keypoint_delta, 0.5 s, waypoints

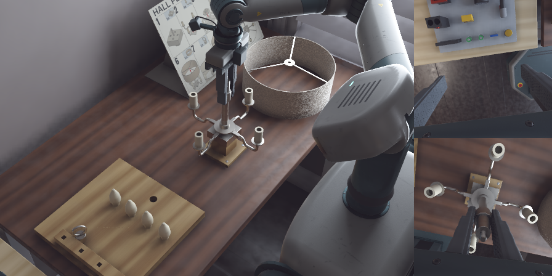R 52 920 1055, 0 100 0, 53 0 85, 27. L -322 769 315, 0 100 0, 61 0 79, 128. Base. Camera 1127, 0 71 70, 100 0 0

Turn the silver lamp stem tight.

R500501500505500545494500456 L500500500 B500500500
